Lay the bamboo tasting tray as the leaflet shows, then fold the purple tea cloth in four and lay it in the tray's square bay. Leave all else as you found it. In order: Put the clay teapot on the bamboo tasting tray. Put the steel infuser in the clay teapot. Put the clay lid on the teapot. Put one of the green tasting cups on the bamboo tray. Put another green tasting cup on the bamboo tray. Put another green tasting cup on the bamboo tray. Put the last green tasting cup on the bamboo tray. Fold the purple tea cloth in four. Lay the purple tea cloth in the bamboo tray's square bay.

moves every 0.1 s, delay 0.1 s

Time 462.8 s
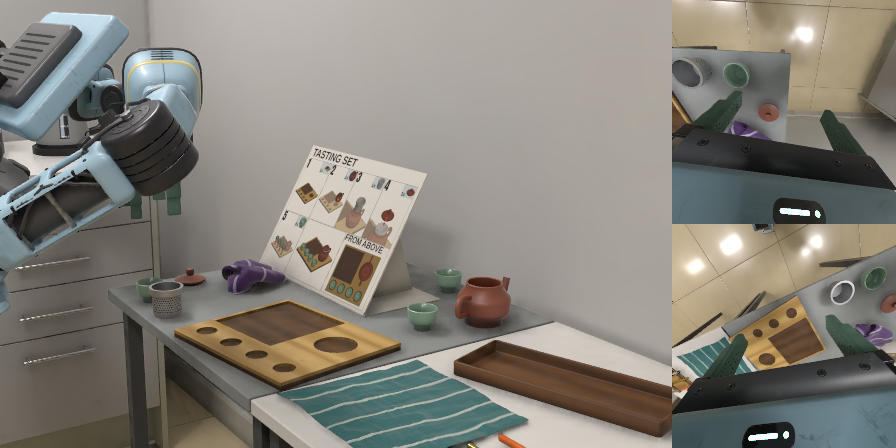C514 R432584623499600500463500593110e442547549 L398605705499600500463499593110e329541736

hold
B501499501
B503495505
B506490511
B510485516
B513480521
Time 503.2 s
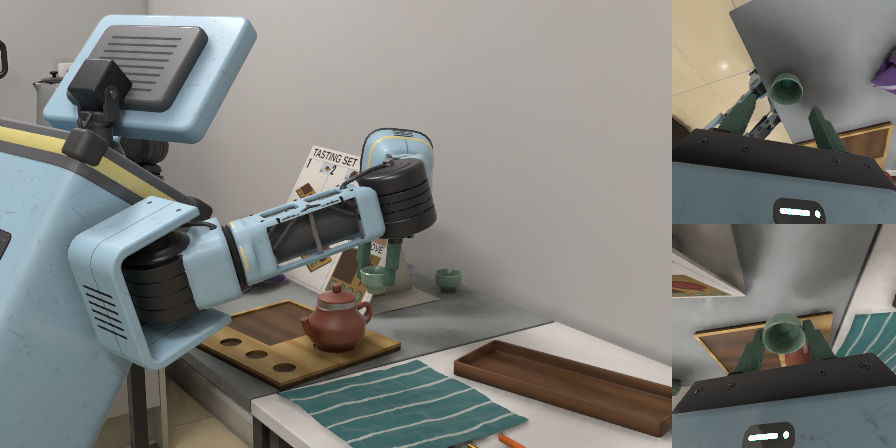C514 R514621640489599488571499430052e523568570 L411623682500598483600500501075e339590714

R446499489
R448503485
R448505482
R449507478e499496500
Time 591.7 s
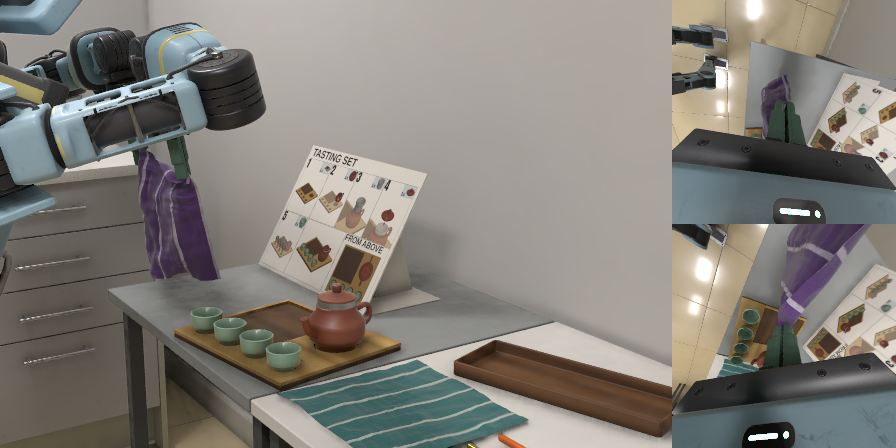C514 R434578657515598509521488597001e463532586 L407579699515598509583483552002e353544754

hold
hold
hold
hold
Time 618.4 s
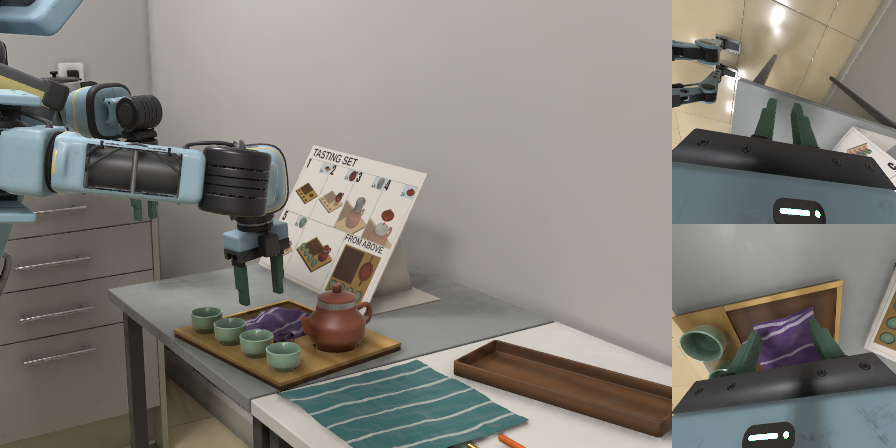C514 R467632650505600504573494568065e466563572 L402612721500600500579500561022e335560761

hold
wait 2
R498501497499493501492
R496503494498486501478
R493506490496478501500
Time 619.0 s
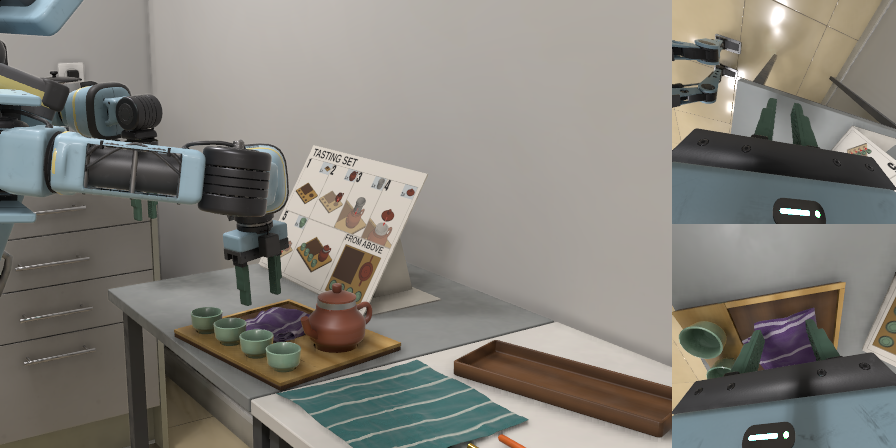C514 R466632649504600504568495573051e466563572 L402612721500600500579500561022e335560761

R491507487495471502485
R491508485495468502500
R492508485495468502500
R492507486496470502500
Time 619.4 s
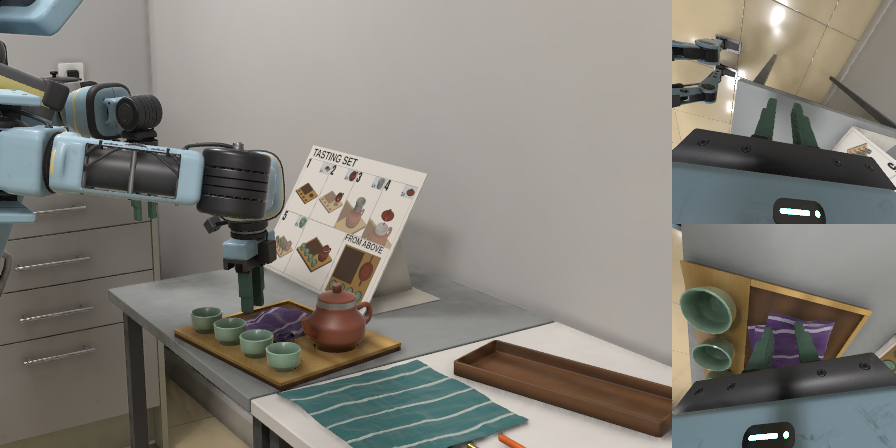C514 R463635644502600499533501595029e466563570 L402612721500600500579500561022e335560761

R493507488496473502500
R495508492497482501500
R497509496498491501500
R499509499
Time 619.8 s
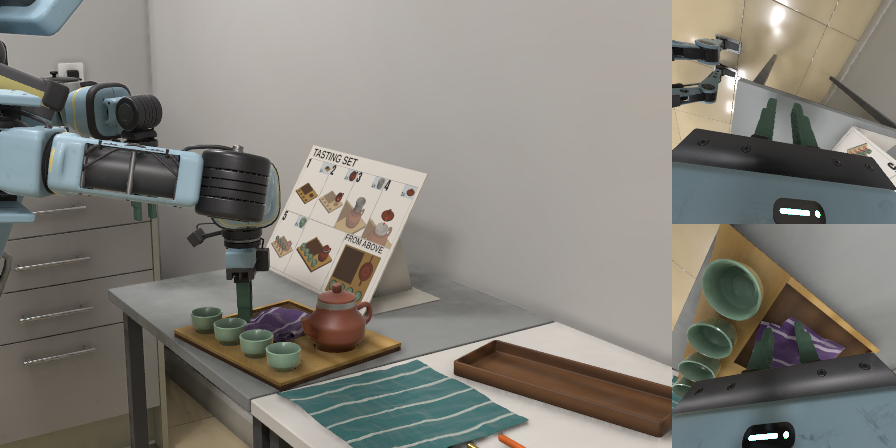C514 R460639639501600494500506600029e466564568 L402612721500600500579500561022e335560761

R500509500500499500500
R500506500
hold
hold
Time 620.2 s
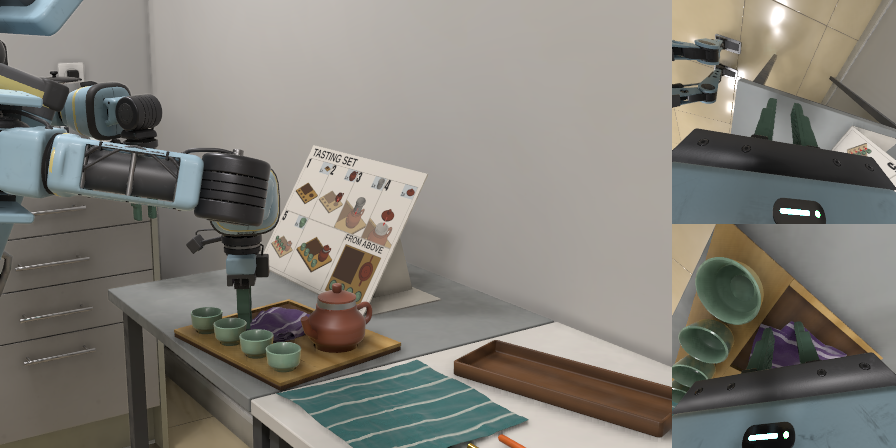C514 R460641640501600494498506600029e466565569 L402612721500600500579500561022e335560761

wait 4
R500502500499500500495
R500502501499500500490
hold
R501501501500501500494
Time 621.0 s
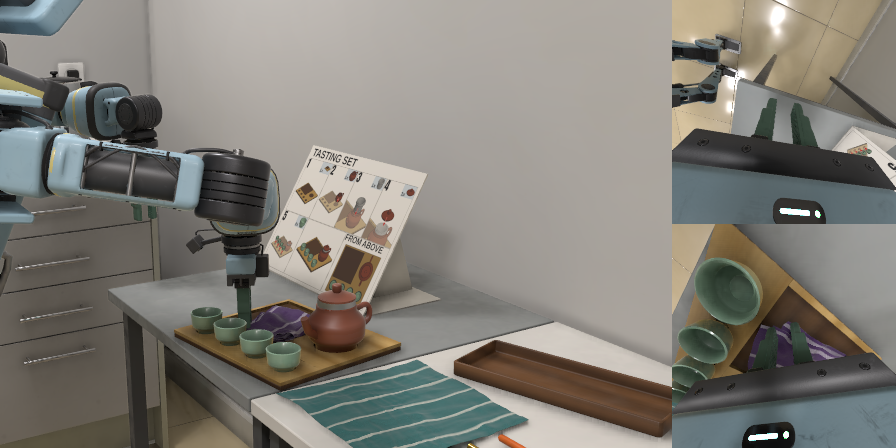C514 R460641640501600494498506600019e466565569 L402612721500600500579500561022e335560761

hold
R501501501
R500501501
R500501502
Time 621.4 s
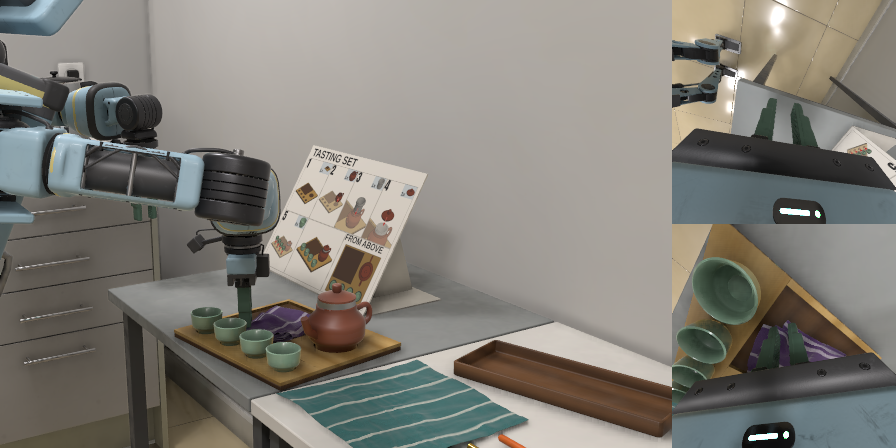C514 R460641640501600494498506600013e466565569 L402612721500600500579500561022e335560761

hold
hold
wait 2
R499501502
R497500504
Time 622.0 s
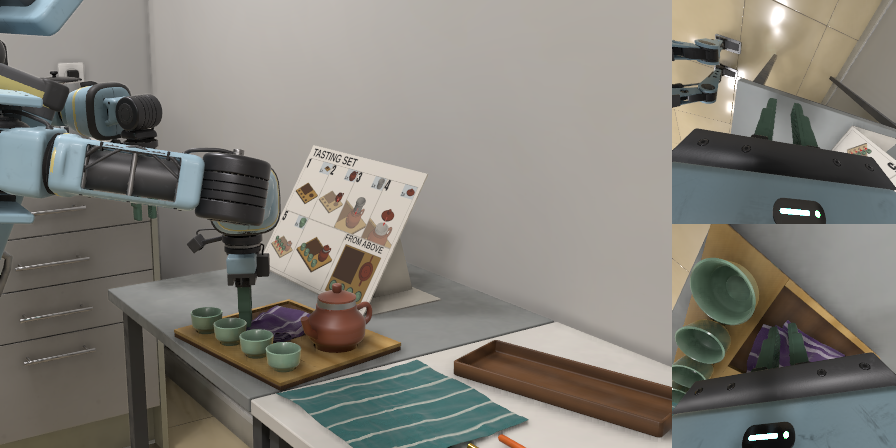C514 R460641641501600494499506600013e466565570 L402612721500600500579500561022e335560761

R497494503e500495503
R498487502e501490501
R500481501
R500479499500500501512
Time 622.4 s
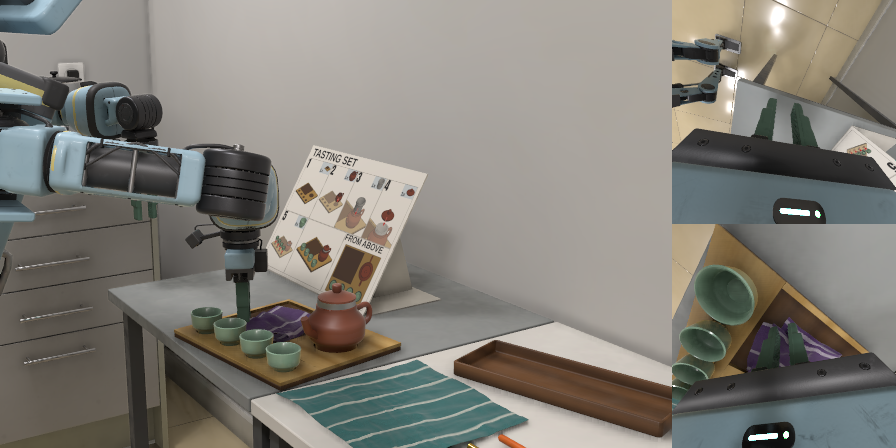C514 R459638642501600494499506600013e466563571 L403612721500600500579500561022e335560761

R503472498
R505467496500500500534
R508459495
R509452493500500500524
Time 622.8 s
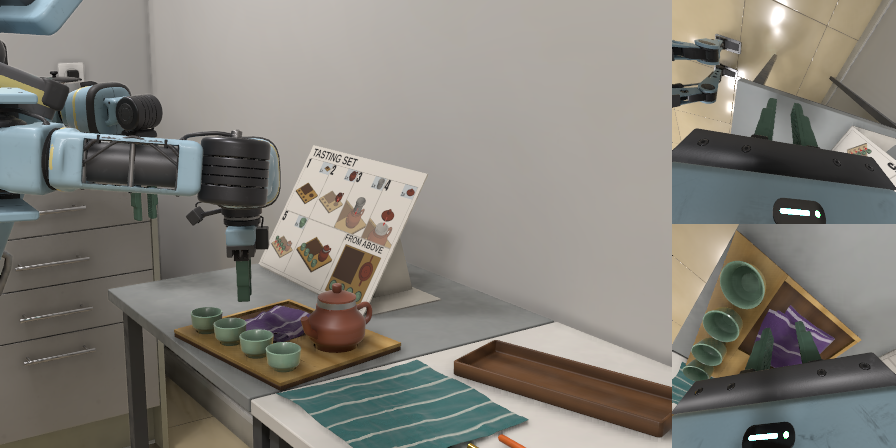C514 R460627641500600494498506600039e466558568 L402612721500600500579500561022e335560761

R509452493
R508458493500500500509
R506469495e499484496
R505479497e499488498
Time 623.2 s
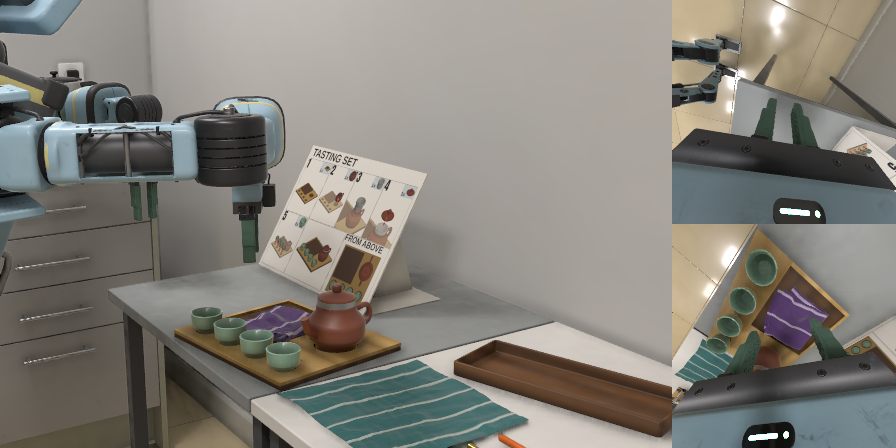C514 R464607638501600495498505600070e466549564 L402612721500600500579500561022e335560761

R502490498e499493500
R501497500
hold
hold
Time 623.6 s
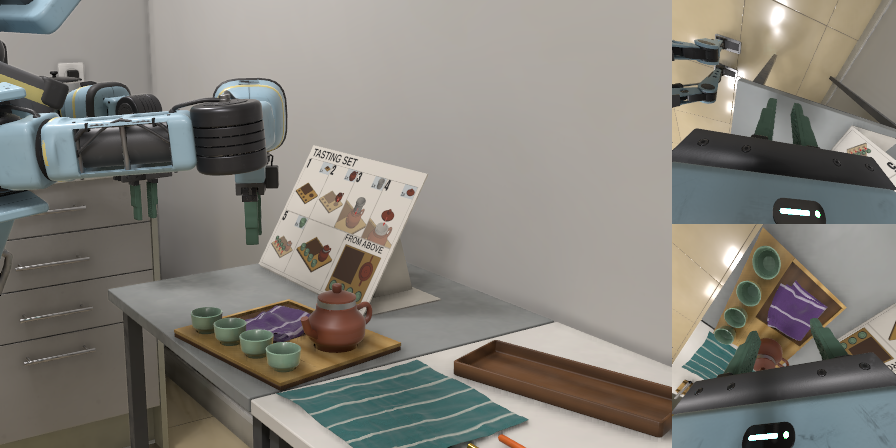C514 R465602637501600495498505600070e466546563 L402612721500600500579500561022e335560761

hold
hold
hold
hold
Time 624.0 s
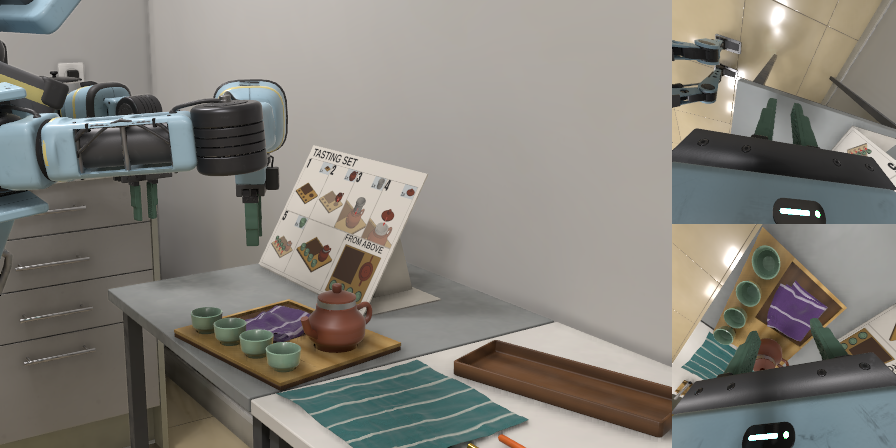C514 R466602637501600494498506600070e466546563 L402612721500600500579500561022e335560761

hold
hold
hold
hold
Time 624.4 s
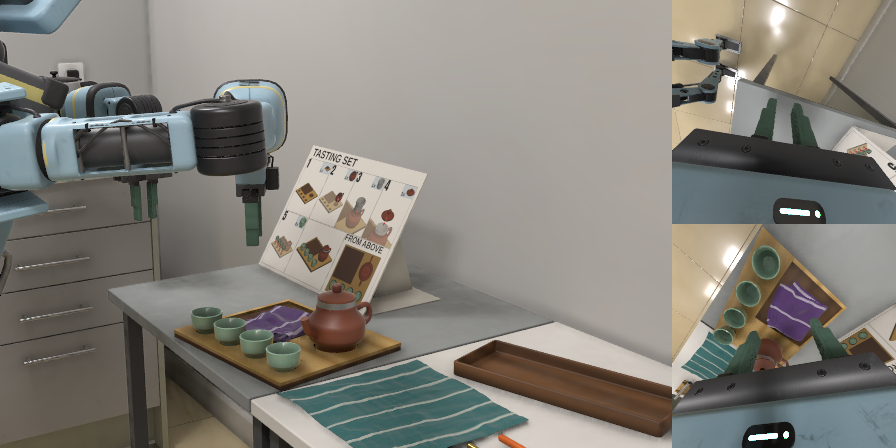C514 R466602637501600494498506600070e466546563 L402612721500600500579500561022e335560761

done
